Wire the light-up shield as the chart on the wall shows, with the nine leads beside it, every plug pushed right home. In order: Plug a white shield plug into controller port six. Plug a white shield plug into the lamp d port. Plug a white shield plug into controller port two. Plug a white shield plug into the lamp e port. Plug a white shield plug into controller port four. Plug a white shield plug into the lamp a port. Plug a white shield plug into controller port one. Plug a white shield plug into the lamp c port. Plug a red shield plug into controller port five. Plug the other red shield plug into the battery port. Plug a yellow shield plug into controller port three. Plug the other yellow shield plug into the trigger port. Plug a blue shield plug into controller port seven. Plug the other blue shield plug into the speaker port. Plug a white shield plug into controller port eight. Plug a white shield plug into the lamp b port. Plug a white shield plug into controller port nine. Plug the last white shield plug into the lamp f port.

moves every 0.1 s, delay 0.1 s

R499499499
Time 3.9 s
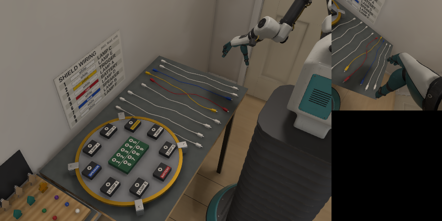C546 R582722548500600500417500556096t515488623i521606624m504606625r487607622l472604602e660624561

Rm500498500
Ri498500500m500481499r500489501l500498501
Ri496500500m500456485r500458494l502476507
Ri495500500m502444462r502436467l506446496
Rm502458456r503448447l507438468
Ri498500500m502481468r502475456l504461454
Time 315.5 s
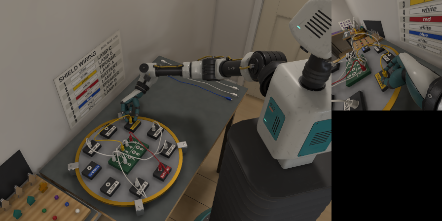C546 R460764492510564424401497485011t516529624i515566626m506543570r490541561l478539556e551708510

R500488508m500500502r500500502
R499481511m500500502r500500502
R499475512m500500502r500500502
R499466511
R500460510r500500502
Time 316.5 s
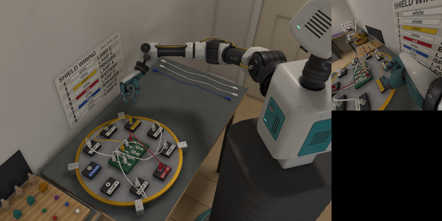C546 R462742500511565425402497482011t516529624i515565626m506543574r490540566l479539559e555692522

R544505525502488499500
R550511528502486500500
R554514529502485501500i500501500
R555515528502485501500
R556516526502486501500
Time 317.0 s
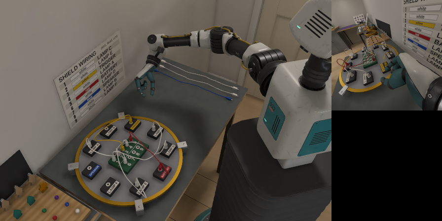C546 R482744513525568431407498464012t515528624i515565626m506543574r490540566l479539559e559682527

R557516525502486501500
R557516524503486501500t500499500
R557515523503487501500
R559515523503487501500
R559514523502487501500
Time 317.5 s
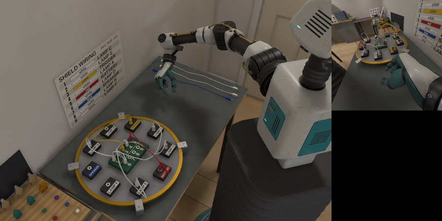C546 R508753525537571440416498445012t515527624i515566626m506543574r490540566l479539559e563679529

R559513523502487501500
R559512522502487502500
R560511522503487502500
R560511521503487502500
R560510521503487502500
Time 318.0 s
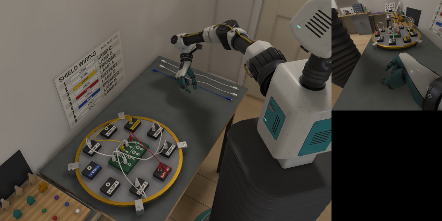C546 R535760538546574451429498430013t515527624i515566626m506543574r490540566l479539559e567679530

R558509519503488502500
R557508518503489502500
R550505514503490501500
R541503511503492501500
R528500506502494500500
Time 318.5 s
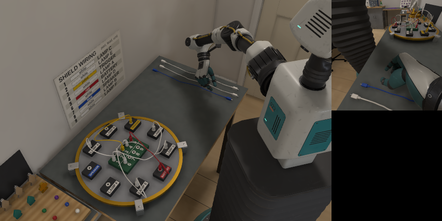C546 R562765548551578464443499418013t515527624i515566626m506543574r490540566l479539559e573680531

R518499503501496500500
R509498499
hold
hold
hold
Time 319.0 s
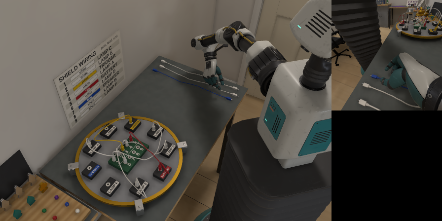C546 R570767551553579468448500415013t515527624i515566626m506543574r490540566l479539559e575681531

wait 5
R499496495
R499495494
hold
hold
hold
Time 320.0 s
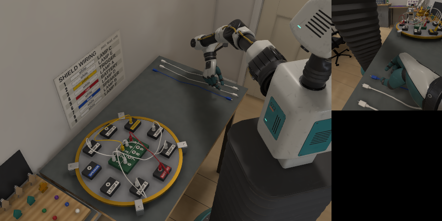C546 R570766550553579468448500414013t515527624i515566626m506543574r490540566l479539559e575679531

hold
R502500496
R505503495
R509508492
R513513490
R515517488
R516519487
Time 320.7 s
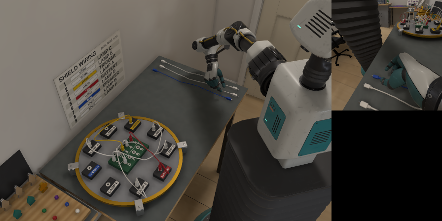C546 R573770549553579468448500414013t515527624i515566626m506543574r490540566l479539559e577681531

R514517489
R512516490
R509513493
R506510494
R503505495
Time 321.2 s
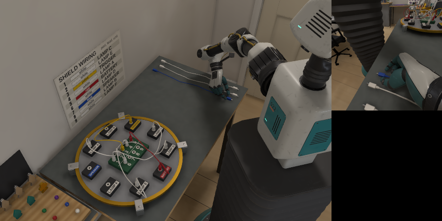C546 R579779545553579468448500415013t515527624i515566626m506543574r490540566l479539559e582688529

R501502496
hold
Rt499500500
R501499497i499501500
hold
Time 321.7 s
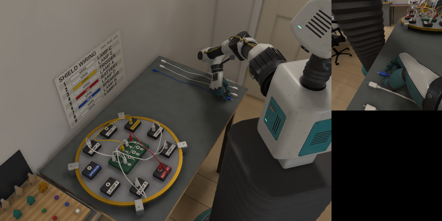C546 R580781545553579468448500414013t516527624i515566625m506543574r490540566l479539559e582691528

hold
Rt499504500i500495500
hold
Rt499504500
Rt499504500i500493500
Rt499504500i500493500
Rt499504500i501493500
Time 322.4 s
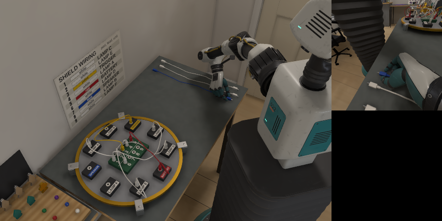C546 R580781544553579468448499414007t516531624i515562626m506543574r490540566l479539559e582691528

Rt499504500i501491499
Rt499504500i501491499
Rt500504499i501492498
Rt501513495i503483493m500500498r500500498l500501498
Rt502522491i505475488m500500497r500500497l500500497
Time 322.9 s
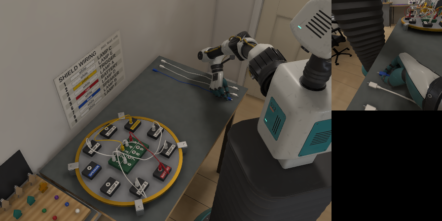C546 R580781545553579468448500414001t516534625i516557627m506543574r490540566l479539559e582691528

Rt502525489i505474486m500500497l501500497
Ri505474487m500500497r500500497l501500497
Ri505474488m500500497r500500497
Rm500500497l500500498
Rm500500497r500500497l500500498
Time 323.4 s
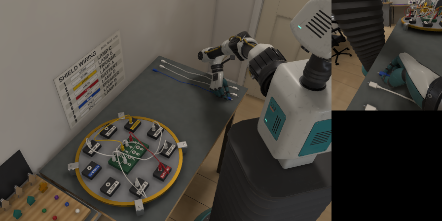C546 R580781545553579468448500414000t516535624i516556626m506544569r491540561l479539555e582691528

hold
Rm500500497r500501497l500501498
R500496498
R499493498m500500497r499501498
R496487499501499501500
R492482499t501518494i503480492m500501498r499501499l500501499
